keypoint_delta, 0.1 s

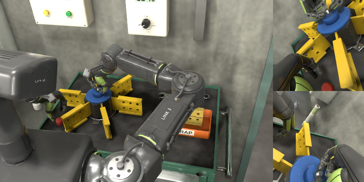R -190 696 903, 0 100 1, -69 0 72, 4, tips 16 33 106, 19 60 108, 6 43 70, -10 40 62, -21 39 57. L -349 745 835, 0 100 1, -41 1 -91, 43, tips 15 -18 125, 24 -76 125, 6 -76 125, -10 -40 66, -21 -39 59. Base. Camera 1762, -4 62 79, 100 6 0

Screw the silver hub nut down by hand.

R500501499491500498509500500t504519489i503479487m500500498r500500497l501501498 L499500500499500496503500504t500501500i500499500m500500500r500500500l501500500 B500500500
